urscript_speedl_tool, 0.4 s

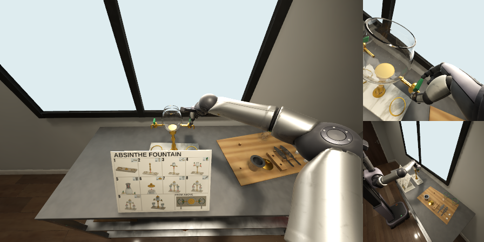R 45 405 470, -25 97 1, 3 0 100, 27, tips 13 12 105, 12 67 106, 5 37 62, -8 34 55. Base. Head 0 41. Camera 688, 0 66 76, 100 0 0

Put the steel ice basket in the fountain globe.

speedl(in_tool([0.001, -0.002, -0.062, 0.00, 0.00, 0.00]), a=5)
rq_move(170)
set_thumb([0.000, 0.000, 0.000])
set_index([0.000, 0.000, 0.000])
set_middle([0.000, 0.000, 0.000])
set_ring([0.000, 0.000, 0.000])
set_base([0.000, 0.000, 0.000])
set_head([0.00, 0.00])
